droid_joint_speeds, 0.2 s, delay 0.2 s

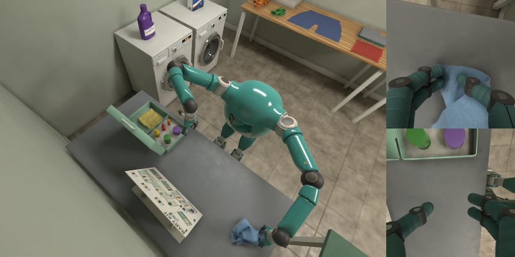R joints 140 81 -92 115 -63 90 62, 433 -205 1018, 0 1 -100, -100 1 0, 50, tips 0 -34 145, 12 33 147, -12 33 147. L joints 114 72 -111 57 -62 71 8, 603 465 817, -2 0 -100, 99 10 -2, 17, tips 0 17 145, 12 -17 147, -12 -17 147. Torso joints 390. Base. Camera 875 124 1967, -42 -29 -86, -63 78 5

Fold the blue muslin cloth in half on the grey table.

[0.00, 0.00, 0.00, 0.00, 0.00, 0.00, 0.00, 0.61, 0.000, 0.000, 0.000, 0.000, 0.000, 0.000, 0.000, 0.000, 0.000, 0.01, 0.02, 0.00, 0.03, -0.01, -0.01, 0.02, 0.96, 0.000, -0.011, 0.001, 0.000, 0.014, 0.000, 0.000, 0.014, 0.000, 0.000, 0.000, 0.000, 0.00]
